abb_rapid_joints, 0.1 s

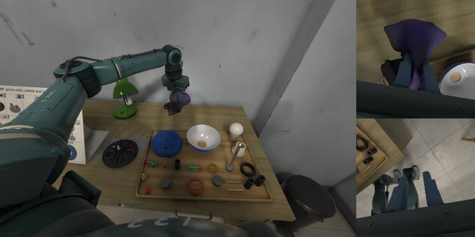R joints 113 64 -94 110 -73 100 -131, 406 -289 267, 0 5 -100, -3 -100 -5, 26. L joints 91 45 -89 72 87 -81 25, 601 304 163, 20 -3 -98, -6 -100 2, 15. Torso joints 322. Base. Head 28 40. Camera 104 40 510, 68 36 -64, 47 -88 0
T_ROB_R: MoveAbsJ [113.2,64.0,-94.2,109.5,-72.9,100.2,-131.3], vmax, fine, tool0;
T_ROB_R: g_MoveTo 25.7;
T_ROB_L: MoveAbsJ [91.5,44.7,-88.9,72.3,86.7,-81.1,24.7], vmax, fine, tool0;
T_ROB_L: g_MoveTo 14.6;
Set_torso [322.3];
Set_base [0.0,0.0,0.0];
Set_head [28.1,40.1];

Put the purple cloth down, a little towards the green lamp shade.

T_ROB_R: MoveAbsJ [115.9,69.9,-92.3,109.2,-73.3,106.6,-134.7], vmax, fine, tool0;
T_ROB_L: MoveAbsJ [90.9,42.8,-89.7,66.0,82.6,-80.9,36.0], vmax, fine, tool0;
T_ROB_L: g_MoveTo 8.9;
Set_base [0.1,0.1,0.0];
